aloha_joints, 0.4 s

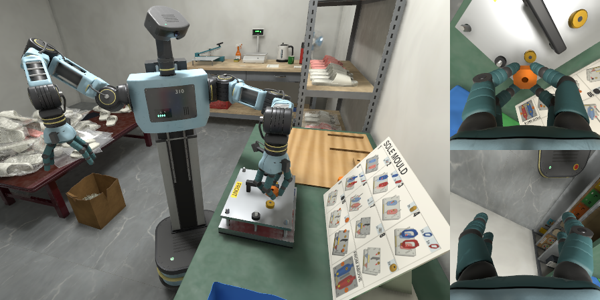R joints 25 132 -22 135 -56 71 112, 303 -360 197, 0 0 -100, 0 100 0, 112, tips 19 -66 131, 19 66 131, -19 66 131, -19 -66 131. L joints 84 34 -70 66 -101 103 140, 585 246 154, -1 0 -100, -34 94 0, 14, tips 19 15 129, 19 -15 130, -19 -14 130, -19 14 130. Torso joints 685. Base. Camera 1104 -10 603, -86 20 -48, 24 97 -3
[1.462, 0.601, -1.230, 1.152, -1.769, 1.792, 2.435, 0.12, 0.019, 0.015, 0.129, 0.019, -0.015, 0.130, -0.019, -0.014, 0.130, -0.019, 0.014, 0.130, 0.432, 2.308, -0.379, 2.358, -0.975, 1.232, 1.952, 1.00, 0.019, -0.066, 0.131, 0.019, 0.066, 0.131, -0.019, 0.066, 0.131, -0.019, -0.066, 0.131, 0.685, 0.000, 0.000, 0.000]

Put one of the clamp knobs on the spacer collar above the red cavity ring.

[1.449, 0.426, -1.255, 1.015, -1.809, 1.736, 2.600, 0.00, 0.018, -0.002, 0.122, 0.019, 0.013, 0.115, -0.019, 0.014, 0.114, -0.019, -0.015, 0.114, 0.435, 2.308, -0.380, 2.359, -0.974, 1.232, 1.951, 1.00, 0.019, -0.066, 0.131, 0.019, 0.066, 0.131, -0.019, 0.066, 0.131, -0.019, -0.066, 0.131, 0.685, 0.000, 0.000, 0.000]
